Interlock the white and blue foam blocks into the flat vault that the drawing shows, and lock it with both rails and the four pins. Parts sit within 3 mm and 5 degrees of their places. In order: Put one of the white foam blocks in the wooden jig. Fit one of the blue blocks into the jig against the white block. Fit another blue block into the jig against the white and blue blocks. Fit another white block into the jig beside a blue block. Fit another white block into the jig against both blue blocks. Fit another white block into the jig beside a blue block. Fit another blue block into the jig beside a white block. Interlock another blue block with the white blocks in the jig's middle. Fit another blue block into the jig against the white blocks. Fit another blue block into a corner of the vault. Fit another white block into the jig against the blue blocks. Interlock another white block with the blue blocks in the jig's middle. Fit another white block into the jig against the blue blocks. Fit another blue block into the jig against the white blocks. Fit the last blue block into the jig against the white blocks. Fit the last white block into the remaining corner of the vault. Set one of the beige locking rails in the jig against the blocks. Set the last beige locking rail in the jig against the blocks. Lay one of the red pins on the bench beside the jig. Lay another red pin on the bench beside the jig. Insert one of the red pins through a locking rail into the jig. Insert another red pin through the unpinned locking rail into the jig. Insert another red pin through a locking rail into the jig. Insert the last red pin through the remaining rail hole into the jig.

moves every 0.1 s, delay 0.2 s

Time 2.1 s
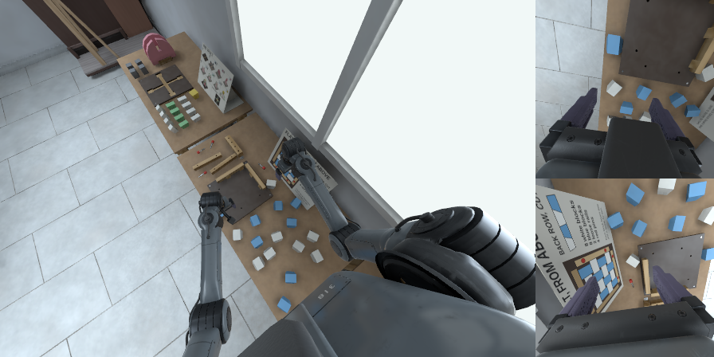C569 R522699333500600500420500441094e563652253 L446720289500600500580500559094e462647201 E464569

hold
L498499500501500500500
L494497501503499500500
L488494501506498500500
L482491502510498501500
L475487501512498502500
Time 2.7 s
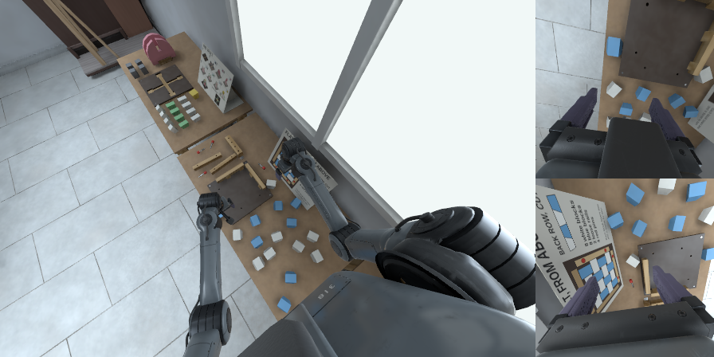C569 R522699333500600500420500441094e563652253 L444719289500600503580498560094e462647200 E464569

L470484498512497503500
L466482496512496504500
L464480494512496505500
L462479491512496506500
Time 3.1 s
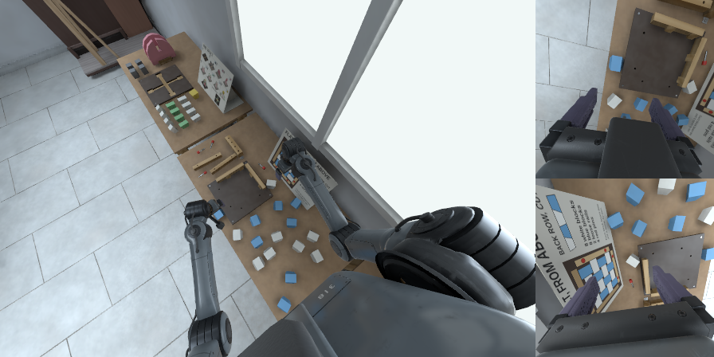C569 R522699333500600500420500441094e563652253 L433713289496598521578490562094e462650193 E464569

L461477488512496508500
L460475484511496509500
L459472481510496510500
L459470479509496511500
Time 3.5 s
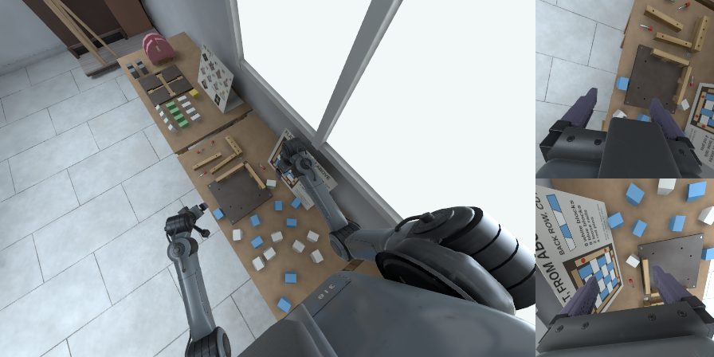C569 R522699333500600500420500441094e563652253 L416703284484591537575486565094e461651182 E464569

L460468477509496512500
L460465474509497513500
L461463472508497514500
L463460470506497514500
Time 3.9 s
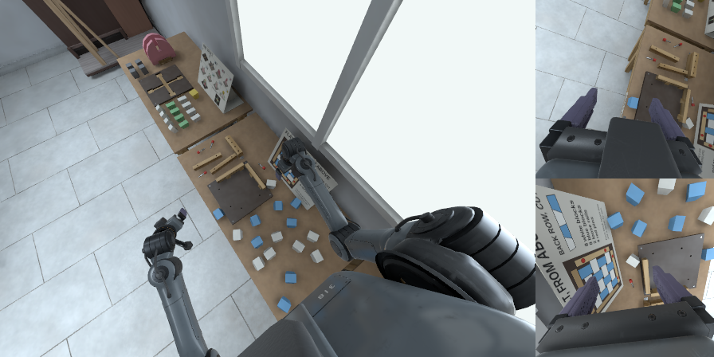C569 R522699333500600500420500441094e563652253 L400691276469583547573489567094e459651170 E464569

L465458468506497515500
L467455467506497516500
L470453466504497517500
L475452467503497517500
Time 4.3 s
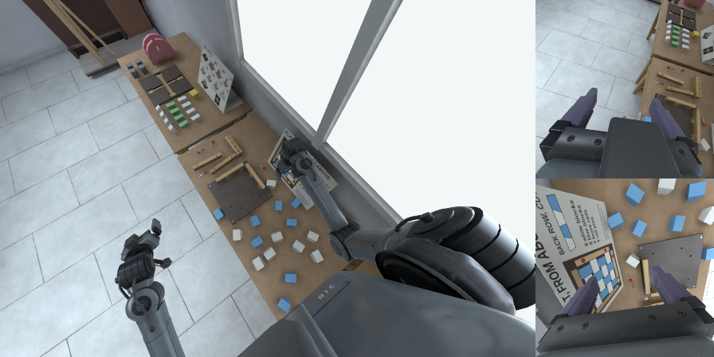C569 R522699333500600500420500441094e563652253 L384673262451569553572498569094e455649155 E464569

L479453469503498516500
L485462475502498514500
L490473482501499510500
L495485490501499505500
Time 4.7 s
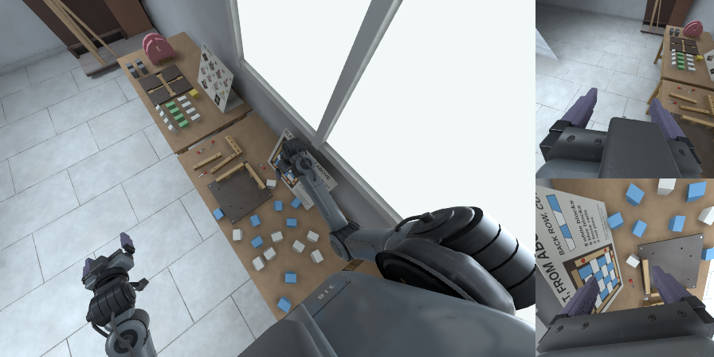C569 R522699333500600500420500441094e563652253 L373652248434551555568511572094e451643140 E464569

L497494496
L500499500500500501500
L500500500
hold
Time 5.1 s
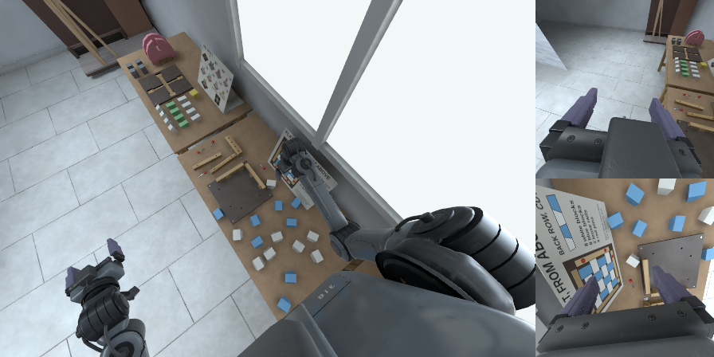C569 R522699333500600500420500441094e563652253 L370644243428544554566517573094e451641135 E464569

B501503504
B504510513
B509519527
B513529540
